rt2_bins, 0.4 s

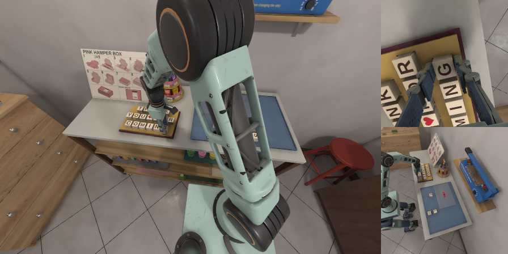R 381 336 868, 0 0 -100, -100 3 0, 36. Base. Camera -7 144 1431, 59 7 -81, 12 -99 0

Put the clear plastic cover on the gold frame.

0 128 128 130 128 128 128 175 128 128 128
